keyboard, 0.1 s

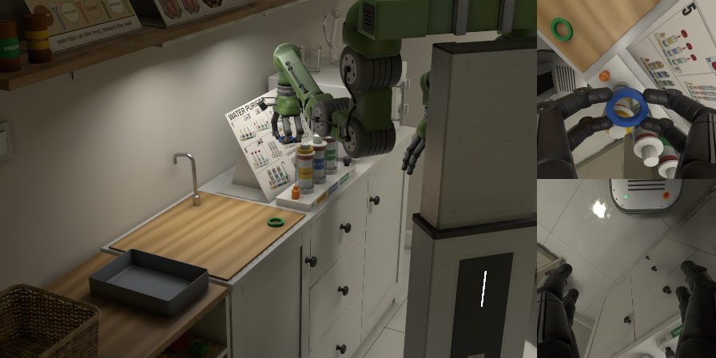R 474 812 2096, 0 100 0, -96 0 -27, 126, tips 18 -74 147, 18 74 147, -18 74 147, -18 -74 147. L 50 757 2156, 0 100 -1, -35 1 94, 31, tips 19 24 130, 18 -23 131, -18 -23 130, -18 24 131. Base. Camera 1749, 0 38 93, 100 1 0

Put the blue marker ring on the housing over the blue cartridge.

L> d17 r3 w17 x15
